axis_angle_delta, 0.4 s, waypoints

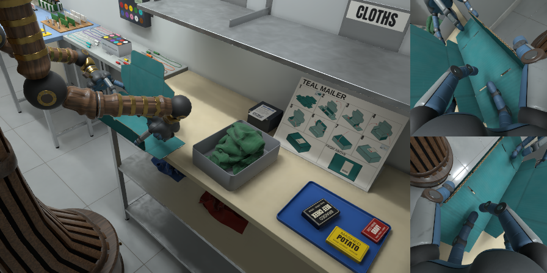R 472 -226 917, 7 65 -76, 99 2 11, 186, tips 0 -85 186, 14 0 179, 0 120 173, -15 0 179. L 479 56 921, 2 -86 -51, -100 -3 1, 177, tips 0 108 180, 15 0 179, -1 -88 179, -44 -1 179. Base. Camera -185 -1101 1733, 59 53 -61, 69 -72 4

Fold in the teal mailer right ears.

right position: 0.0 0.0 0.0; gripper: 11.0; thumb: 0.0 5.2 -0.5; index: 0.0 0.0 0.0; middle: 0.0 -3.0 1.0; ring: 0.0 0.0 0.0
left position: -0.1 0.0 -0.3; rotation: -0.83 -0.30 -0.47 0.5; gripper: 15.9; thumb: 0.0 -0.4 -0.1; index: 0.0 0.0 -0.1; middle: 0.2 0.8 0.1; ring: -1.2 0.0 0.0
base: 0.0 0.0 0.0
